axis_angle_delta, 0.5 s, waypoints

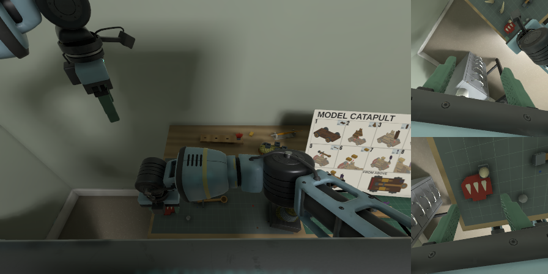R 326 129 42, 0 0 -100, 1 -100 0, 65. L 443 226 372, 0 1 -100, -88 -47 0, 72. Base. Camera 89 -1 643, 68 0 -73, -1 -100 0

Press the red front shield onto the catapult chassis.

right position: 0.9 0.1 -1.8
